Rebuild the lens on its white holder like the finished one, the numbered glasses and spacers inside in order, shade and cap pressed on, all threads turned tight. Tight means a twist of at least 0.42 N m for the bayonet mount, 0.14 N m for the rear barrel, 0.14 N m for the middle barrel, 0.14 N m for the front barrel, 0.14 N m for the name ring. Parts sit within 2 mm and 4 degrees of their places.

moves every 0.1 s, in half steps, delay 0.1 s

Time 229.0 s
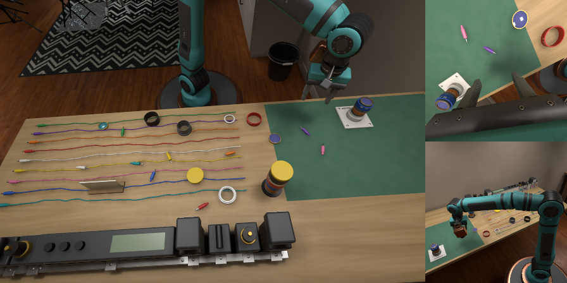C558 R580639371501600500404501530067

R341516495
R342516494
R341514492501498502500
R341514492501498502500
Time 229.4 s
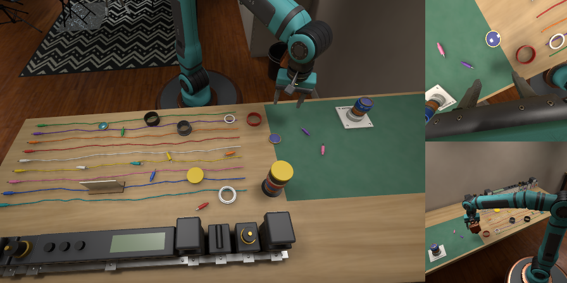C558 R556641370501600500404501528067

R341516492
R341516492499498503500
R341516492498498501500
R341516492498496501500
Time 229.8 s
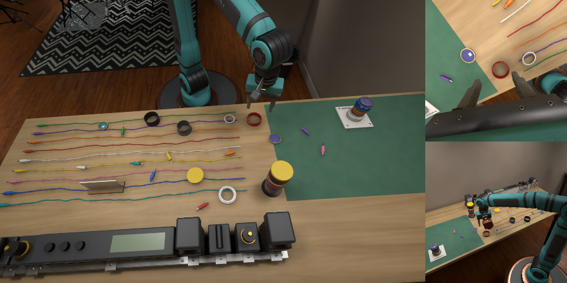C558 R532644369501600501404501527067

R340514493
R340514493
R340514493499498503500
R341516492
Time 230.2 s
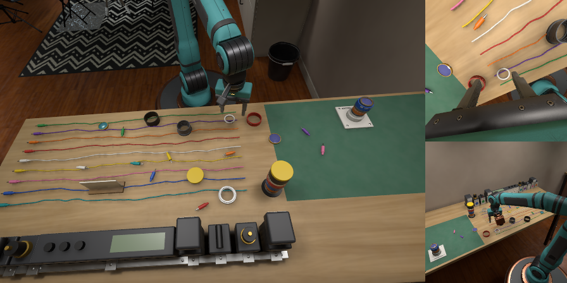C558 R508647369501600500403501525067

R340516490499498503500
R343516491
R346516492499498503500
R355518492499498503500
